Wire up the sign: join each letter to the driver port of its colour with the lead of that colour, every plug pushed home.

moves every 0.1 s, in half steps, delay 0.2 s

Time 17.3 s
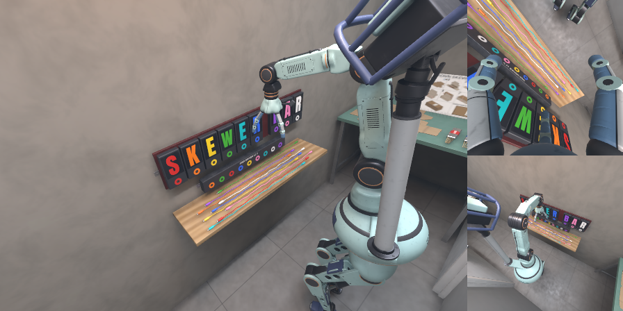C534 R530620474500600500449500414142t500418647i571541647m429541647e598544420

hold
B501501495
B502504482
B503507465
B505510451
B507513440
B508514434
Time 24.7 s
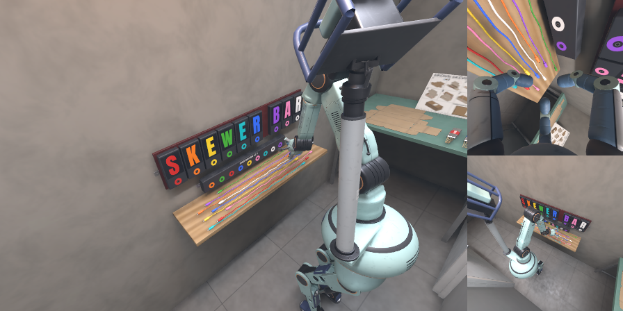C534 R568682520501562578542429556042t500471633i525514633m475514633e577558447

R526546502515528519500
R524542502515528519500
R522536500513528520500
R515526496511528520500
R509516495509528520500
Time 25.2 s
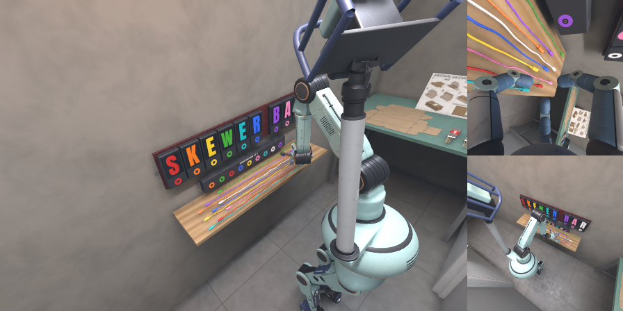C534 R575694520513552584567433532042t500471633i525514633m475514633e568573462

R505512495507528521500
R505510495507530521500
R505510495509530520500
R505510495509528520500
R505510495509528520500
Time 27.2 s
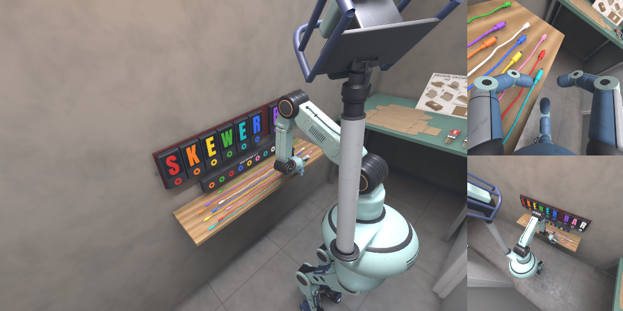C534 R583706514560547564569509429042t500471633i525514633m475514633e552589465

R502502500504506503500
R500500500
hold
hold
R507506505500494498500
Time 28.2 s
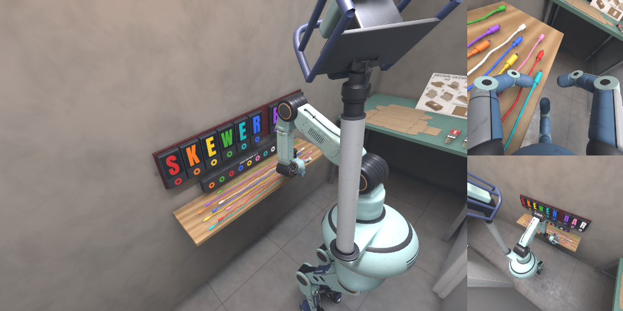C534 R585709516559544567569515429042t500471633i525514633m475514633e552594468

R508518512
R503512507
R502506502
hold
R502504500498500500500
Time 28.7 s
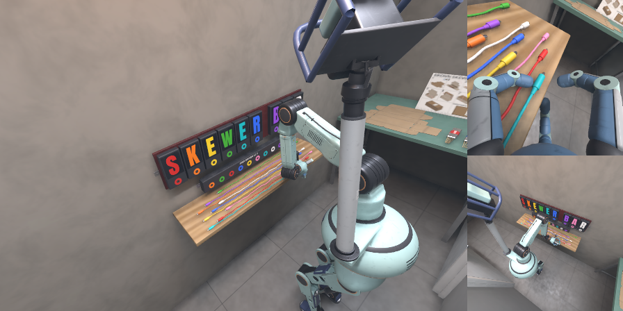C534 R589715520555541573574516435042t500471632i525514633m475514633e554602474

hold
hold
hold
Rt500500501
R502502500t500506501i496498500m504498500
R505500497
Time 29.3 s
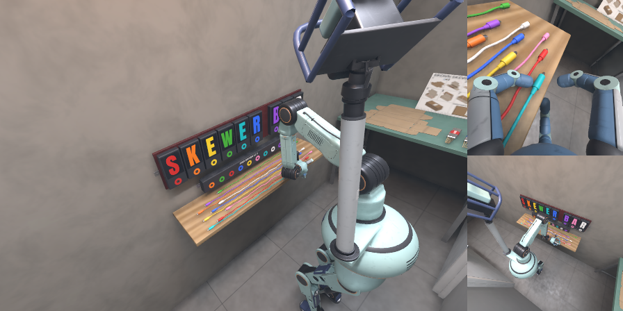C534 R589715520555541573574516435042t500471632i525514633m475514633e554602474

R507498495t500505500i496498500m504498500
R507496493t500504499i496498500m504498500
R505498493t500503499i496498500m504498500
Rt500503500i496498500m504498500
R502500498t500503500i496497500m504497500
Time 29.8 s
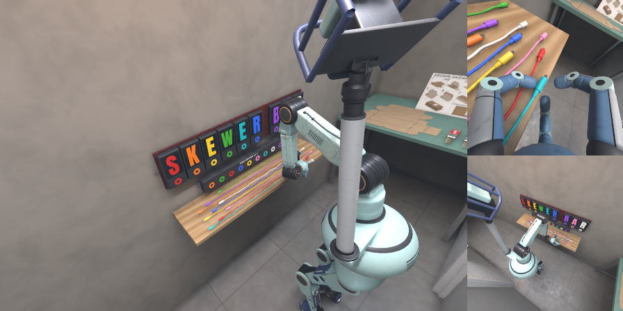C534 R590714520555542573574516435032t500476633i521512633m479512633e555601474

Rt500503500i496497500m504497500
R500498500t500504500i496497500m504497500
R500494500t500504500i495498500m505498500
R500492498t500504500i495498500m505498500
R502486498t500504500i495498500m505498500
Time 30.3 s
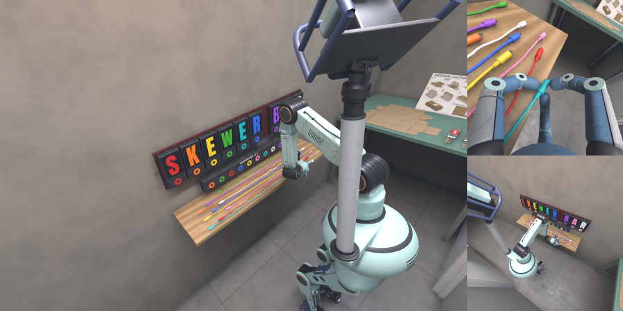C534 R591714519555542573574516435018t500482633i514508633m485508633e555601473

R500484498t500505500i496497500m505497500
R500490500t500499500i496497500m500500499
R500496500i495497500
Rt500502498i499500499m502497498
Rt500506497i497499497m505496497
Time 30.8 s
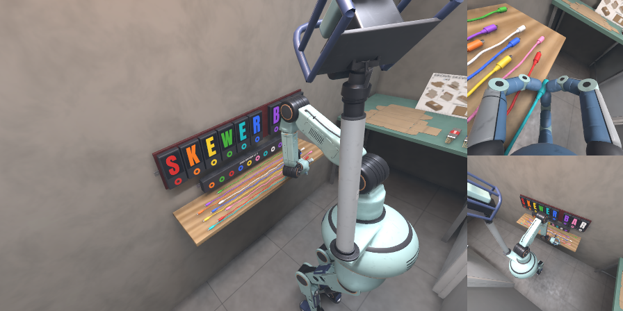C534 R591711519555542573574516435010t500484634i508505633m489508634e555598472

Ri497499497m506496497
Rt500504498i498498498
hold
hold
R500494500i498499498
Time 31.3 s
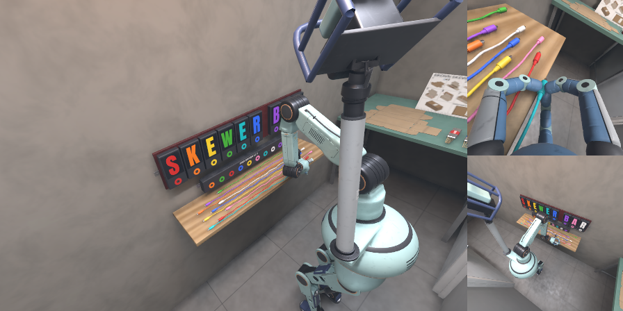C534 R591711519555542572574516435007t500486633i507504632m490507633e555597472

R500486502
R497476504
R497472504
R492472511
R487478518
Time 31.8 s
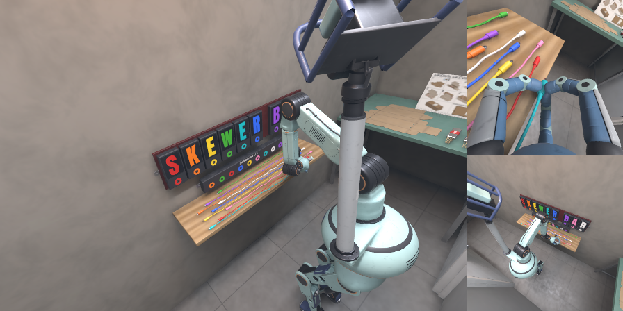C534 R590707519555542572574516435007t500486633i507504631m490507633e556595471

R480488523i498500500m505495496
R478496525
R485502520
R492504511
hold
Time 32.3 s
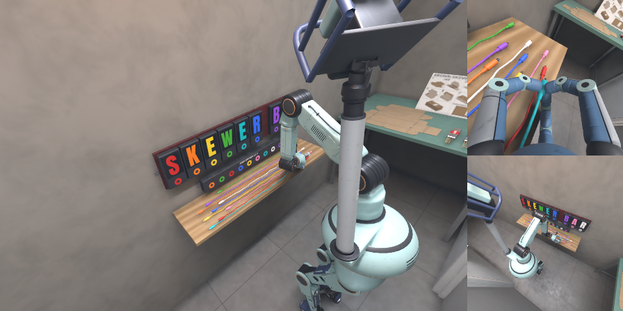C534 R586703525555542572574516435007t500486633i507504632m490507633e557590469

hold
hold
Rt500502499i499500499m503498498
R500498500t500499500i501500500m499500500
Rt500497500i502501500m498501500
Rt500495500i504502500m496502500
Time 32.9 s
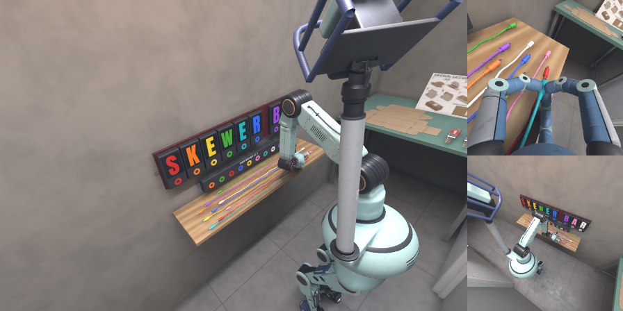C534 R585704525555542572574516435007t500486633i506504632m490507633e557591469

Rt500489500i513508500m489505499
Rt500489500i515509500m488506499
Rt500493500i512507501m491504500
hold
hold
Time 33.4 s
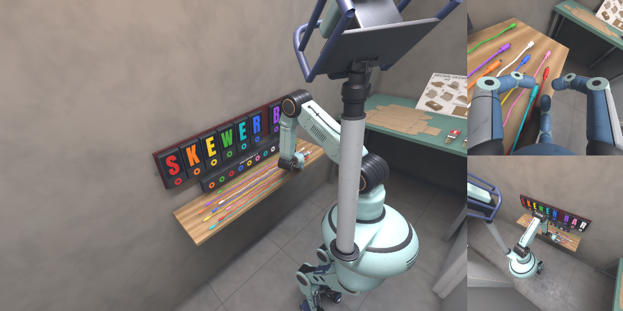C534 R585703525555542572574516435029t500475633i517510632m481512633e557591469

Rm499500500
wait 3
R500498500
R500496500
R500494500
R498494498
R496492497
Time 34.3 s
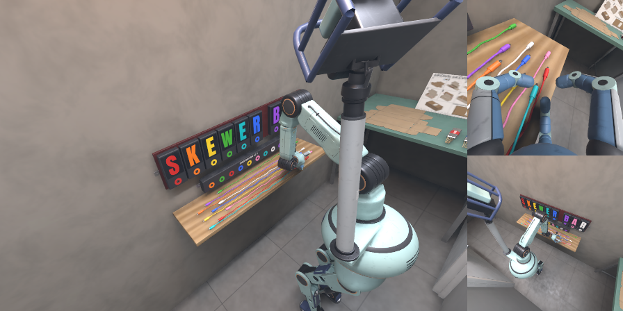C534 R585703525555542573574516435038t500472633i523514633m477514633e557590469

R497492495
R497490495
R497490495
R497492495
R495492495
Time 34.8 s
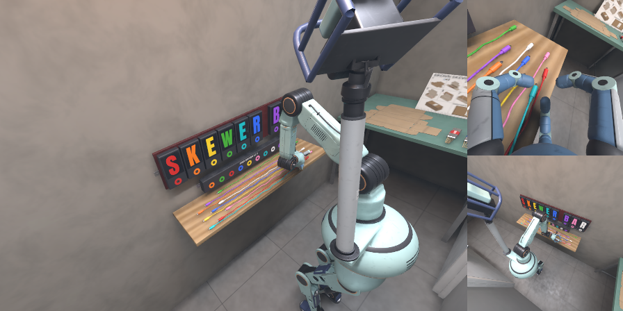C534 R585701524555542572574516435038t500472633i523514633m477514633e557588468

R495488493
R492482488
R489476484
R485474481
R483470479
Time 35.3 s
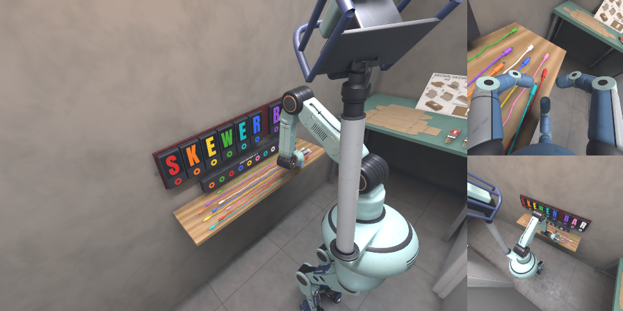C534 R583698522555542573574516435038t500472633i523514633m477514633e557585465

R487474482
R490482486
R495490493
R498496498
hold
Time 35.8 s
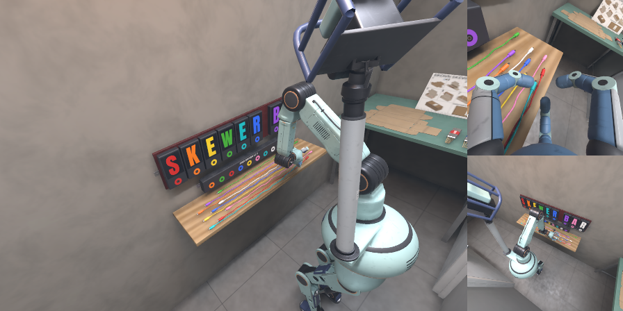C534 R580691517555542573574516435038t500472633i523514633m477514633e556579459

hold
Rt500502500i499499500m501499500
R501504504496496501500t500506500i496497500m504497500
R503508509491492503500
R508512515485486506500t500504500i496497500m505497500
R511518522478480509500t500503500i496498500m504498500
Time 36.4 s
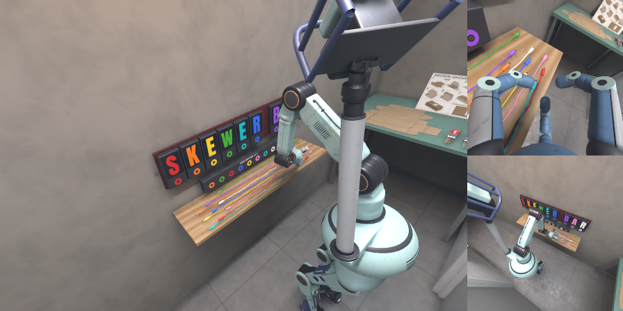C534 R579691518554543573575515436035t500475633i522513633m478513633e556578459

R512520526476476508500t500500499i499500500m501500500
R512522526474474508500t500501498i497498498m503498498
R510522526474474508500t500502500i499499500m501499500
R510520524474474508500t500501500i497498499m503498499
R509514520474474510500t500503499i495497498m505497498
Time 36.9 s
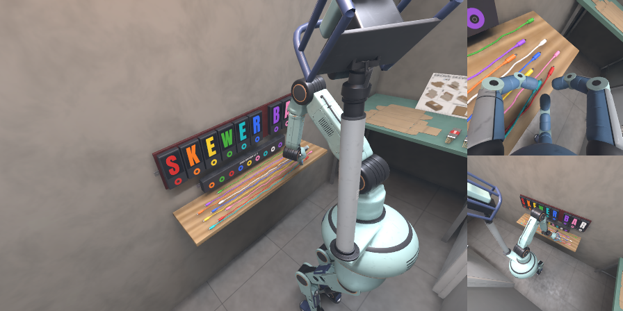C534 R581696524537559571585509448025t500479632i517510632m483510632e566574461

R506508513474474512500t500501500i500501500m500501500
R505504507474474510500t500500501i502501501
R503502505474476508500
R501502504472476508500
R501500504473474506500m499500501
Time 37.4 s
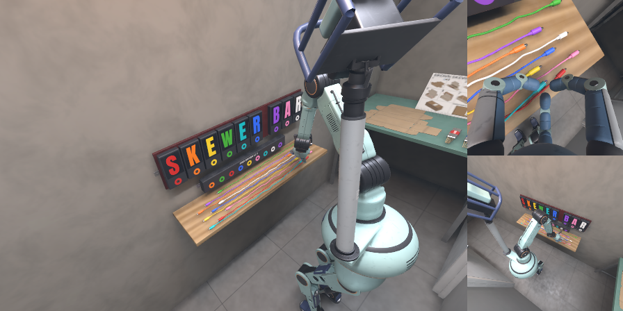C534 R583700528517576562594506467018t500482632i514508631m486508631e579568462

R503500505471476505500
R501500504469478505500
R499498504469480503500
R499498504469480501500
R499500506468480497500
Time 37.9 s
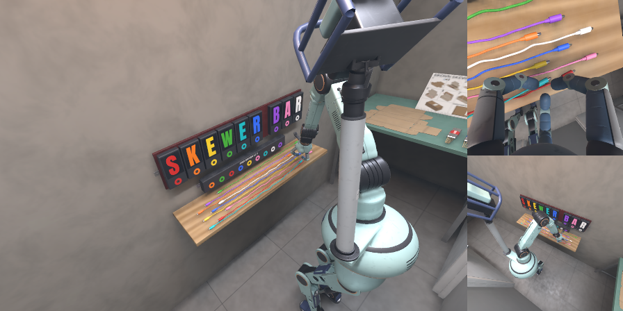C534 R583701528499592539599505490022t500481633i516509632m483510633e587566462

R497502506468480497500
R499500504470480495500
R499500504473482493500
R500500502481486495500
R500500502488490496500
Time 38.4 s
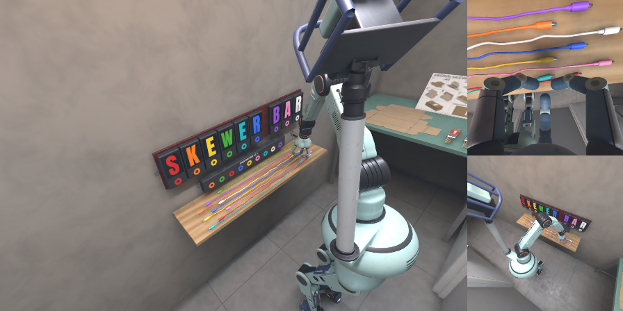C534 R583701529496599513600503506022t500481633i516509632m483510633e589570467

R500500500494496497500
hold
hold
hold
R500512500
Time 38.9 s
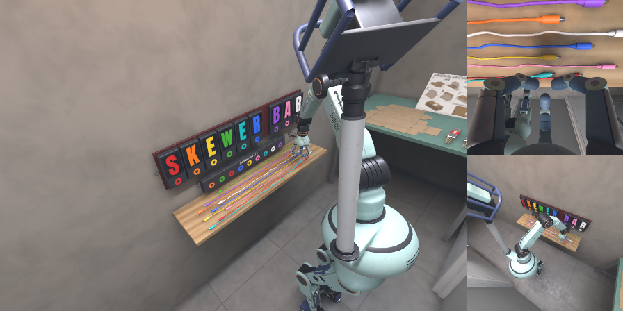C534 R583701529500600500599500515022t500481633i516509632m483510633e588573470

R500526500
R500542502
R500550502
R500546500
R500534500
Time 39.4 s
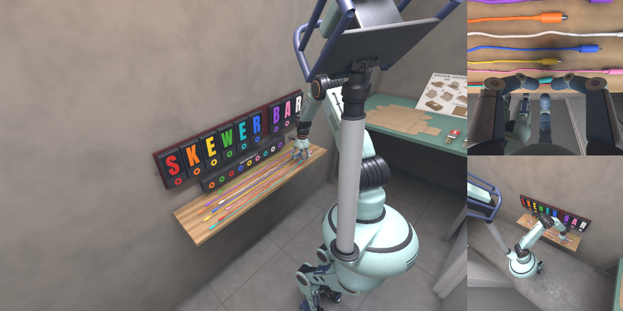C534 R583706529500600500599500515022t500481633i516509632m483510633e588577473

R500522498
R500510500
R500504500
hold
hold
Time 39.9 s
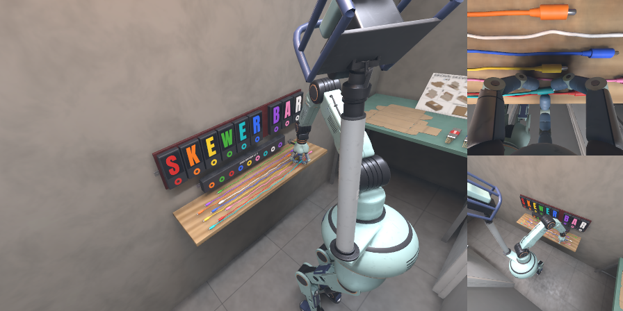C534 R583714529500600500599500515022t500481633i517509632m483510632e587582476

Rt500505500i496498501m504498501
Ri496498500m504498500
Rt500505500i495498500m504498500
Rt500504500i499500500m504498500
Rt500504500m500501500
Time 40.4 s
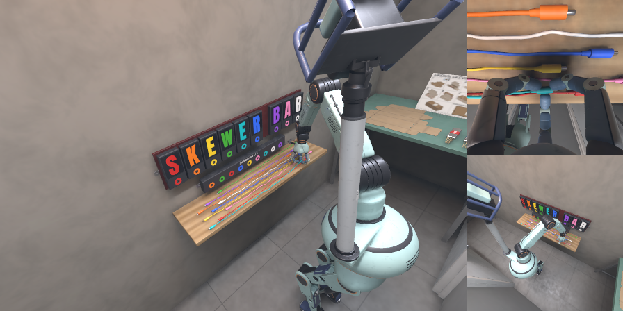C534 R583714529500600500599500515017t500485633i515508633m485508633e587582476

Rt500501498i496498498m503498498
Rt500503497i493496496m506496496
Rt500503497i492496496m507496496
hold
Rm507497497
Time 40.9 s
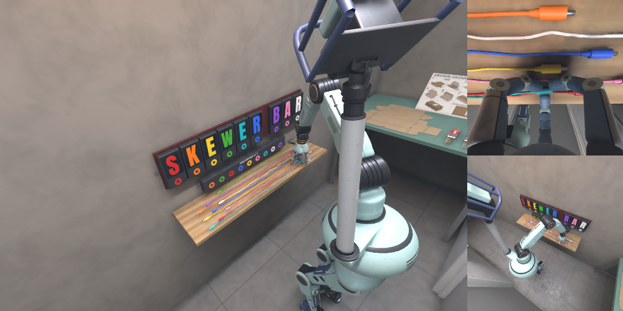C534 R583714529500600500599500515013t500487632i513507632m486507632e587582476

hold
hold
hold
R500498498
R500496498
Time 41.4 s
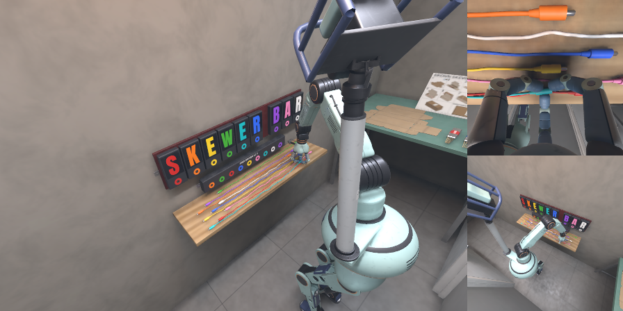C534 R583714529500600500599500515012t500488632i513507632m486507632e587582476

hold
R500498500
hold
R500496500
R500490500
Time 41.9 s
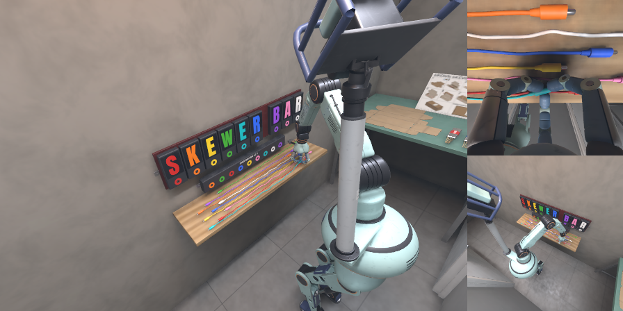C534 R583714529500600500599500515011t500488632i512506632m486507633e587581476

R505484495500506500500
R514482488500512500500
R522488479500518500500
R526500476500524500500
R522512477498522500500
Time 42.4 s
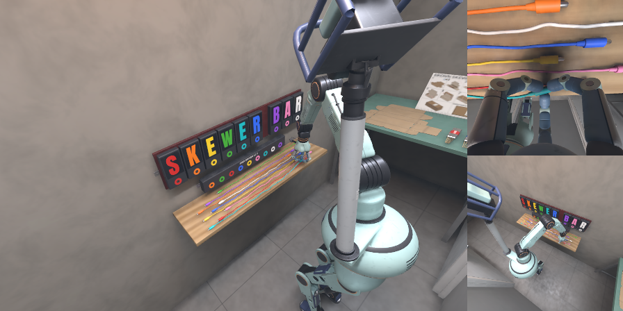C534 R585711527500600500600500509011t500488632i511505632m486507633e588579474

R513518484498514500500i497499499m506496496
R505518493500506500500
R501514496
Rt500504497i500499500m505495496
R500504500
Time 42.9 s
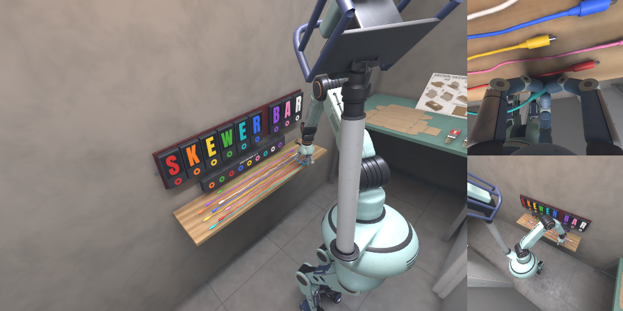C534 R589714523500600500600500495008t500487632i508505630m488508632e590578474

hold
hold
R498496502i501501502m503494497
R497490506500502500500
R496480512500508500500t500503498i502501502
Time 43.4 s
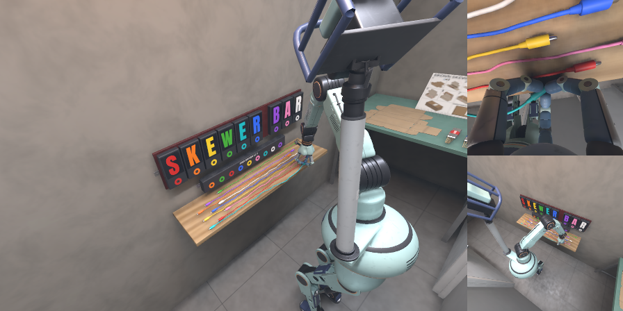C534 R589714523500600500600500495008t500488632i508504630m488508632e590578475

R495474517500516500500i502501502m502496498
R496474522500524500500
R500478522500532500500
R508490515500536500500
R515506505500536500500
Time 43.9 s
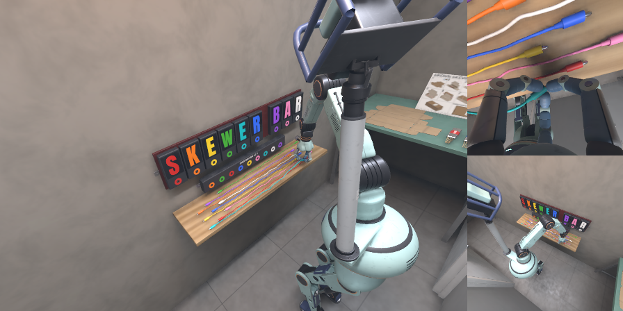C534 R588708527500600500598500481009t500487632i510505632m488507632e590577473

R523518496500534500500
R528524490500528500500
R524524490500518500500
R515520492500510500500
R507514495
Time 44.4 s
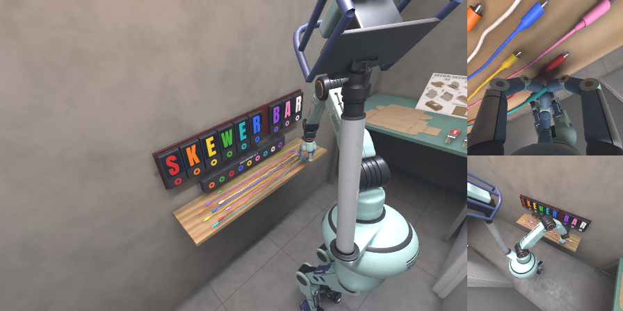C534 R593712527500600500588500453010t500487632i511505632m488507632e592578475

R503510496
hold
Rt500504497i500499500
Rt500505497m503496498
Ri499498499m504496497
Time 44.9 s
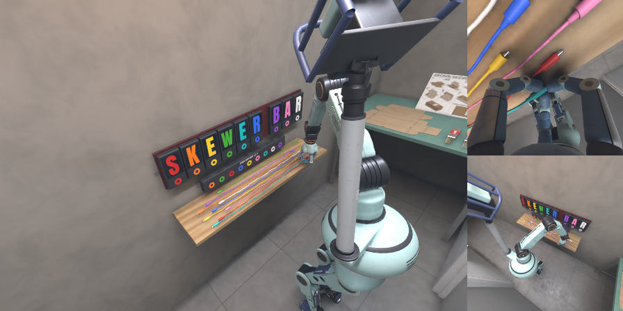C534 R595714526500600500587500450010t500487632i511505632m487507632e593579476

Rt500504498i499499500m503497498
Rt500501499m501499499
Rt500499500i501502501m499500500
Rt500496500i504503501m497502500
Rt500494500i506504501m495502500
Rt500487501i513508501m489506500
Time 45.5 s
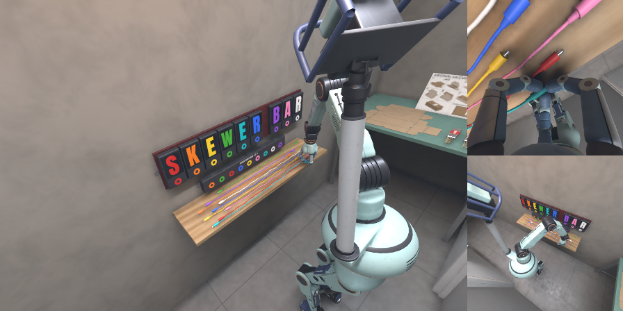C534 R595714526500600500587500450010t500487632i510504631m487507632e593580476

Ri511508501m492505500
Rt500494500i507505501m496503500
Ri502502501
hold
hold
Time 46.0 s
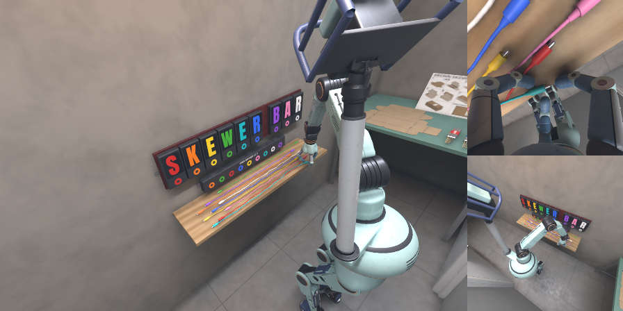C534 R595714526500600500587500450035t500474633i522513632m478513632e593580476

R500494500
R500486500
R500478498504504501500
R498474498508508503500
R495480495513514506500
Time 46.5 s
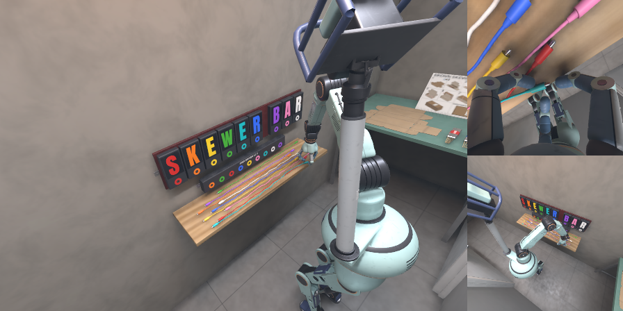C534 R595713526500600500587500450036t500474632i523513633m478513632e593579475

R493490491519520507500
R494494489524522504500
R492496488526524500500
R490498486527524496500
R488498488527522494500
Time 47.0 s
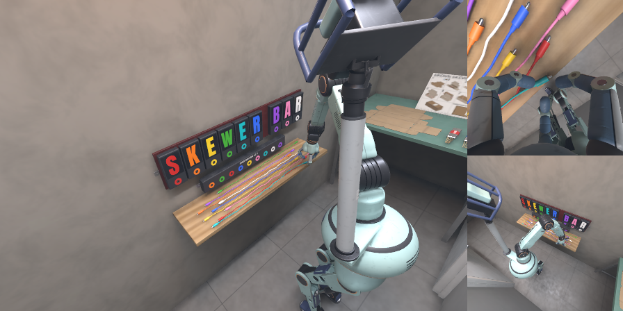C534 R594708524496599515578512439036t500474632i523513633m478513632e593572470

R488498488528520490500
R490498488527520484500
R490500486524518478500
R490500486522516475500
R489500490520514475500
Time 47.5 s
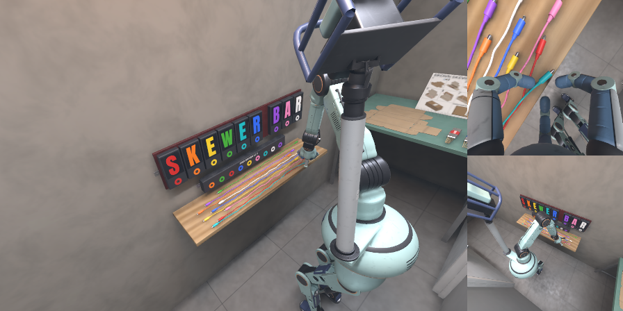C534 R591707522509591540566524429036t500474632i523513633m478513632e586569465

R489500490519512473500
R489500490519510469500
R489498492517510468500
R487500492517512468500
R489500492517512470500
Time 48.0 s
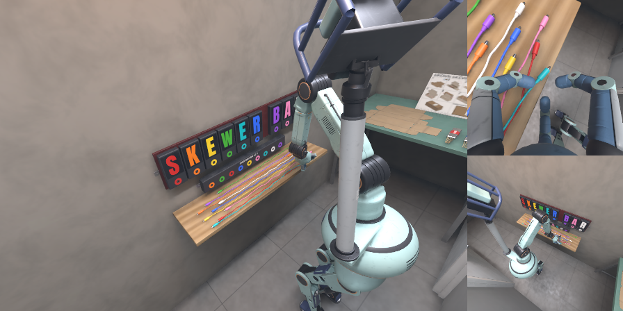C534 R589707519539574554563521425036t500474632i522513633m478513632e572574465

R491500492515514470500
R491500492513514472500
R493502495510510479500
R496502497506506487500
R498500500503504494500
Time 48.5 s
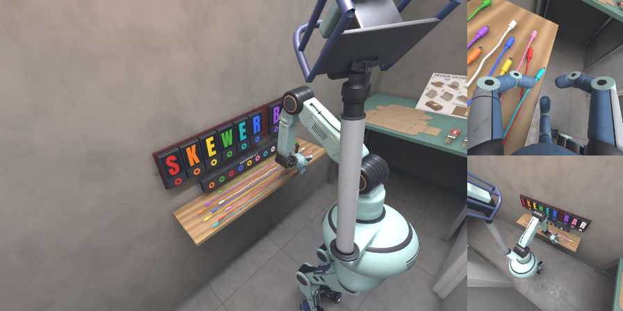C534 R587706517563553557558515420036t500474632i522513633m478513632e557586466

hold
hold
hold
R507508505500502500500
R516516513500504500500
R525526520500506502500
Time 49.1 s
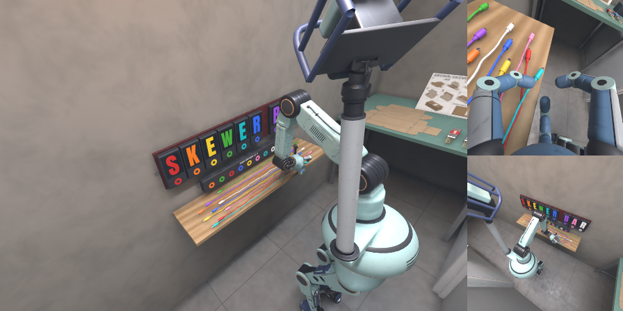C534 R586706516567549556557515419036t500474632i522513633m478513632e554590467

R529532523500508502500
R523530518
R514524511
R509516508
R505510505
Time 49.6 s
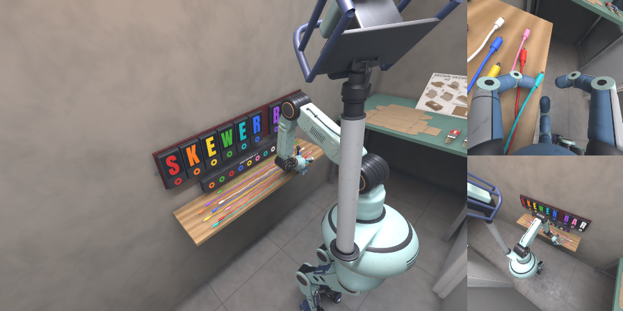C534 R592713521569550552552515416036t500474632i522513633m478513632e557596473

R502506502
Rt500500501
hold
hold
R502500498t500505501i496497500m504498501
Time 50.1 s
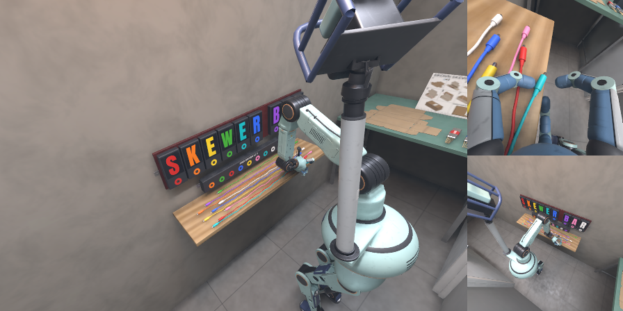C534 R594715522569550553553516416035t500474632i522513633m478513632e558598474

R504496499t500504501
R504496499t500504500i495497500m504498500
R502498498t500503500i495498500m505497500
Rt500503500i495498500m505497500
R500500498t500503500i495497500m505497500
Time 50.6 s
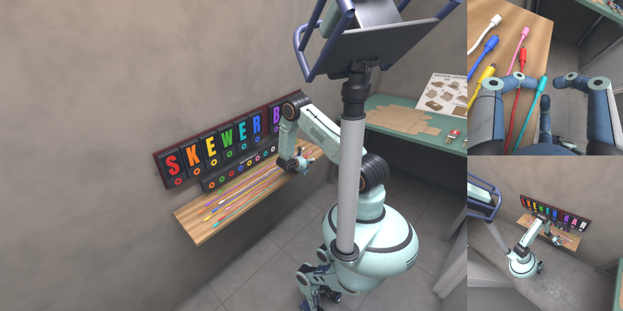C534 R594715522569550553553515416028t500478633i519511633m481511633e558597474

Rt500504500i495497500m505497500
R500498500t500504500i495497500m505497500
R500496500t500504500i495497500m505497500
R502492498t500505500i495497500m505497500
R502486498t500501499i499499499m502499499
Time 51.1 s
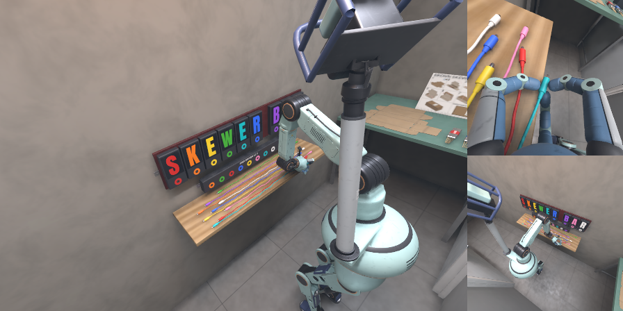C534 R594714522569550553553515416013t500483633i512507633m489507633e558597474

R500482500t500502497i497498496m504498496
R500488500t500504496i495497494m506496494
Rt500504497i495497496
Rm504497497
hold
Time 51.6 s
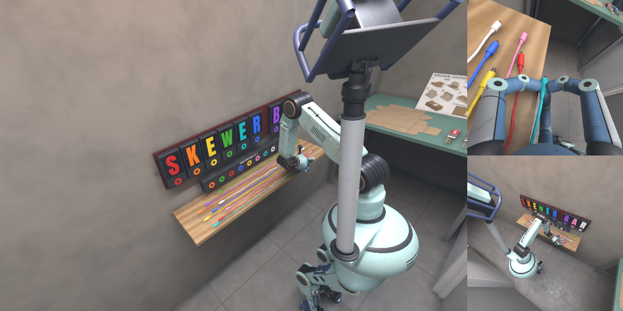C534 R595711521569550553553515416008t500485632i509505632m491506632e559594473

Rt500505497i493496495m506495495
R500490500t500512493i485492488m515491488
R500478502502500498500t500519486i478487477m522486477
R499452506505500495500t500520484i476486474m524485474
R496430512508500491500
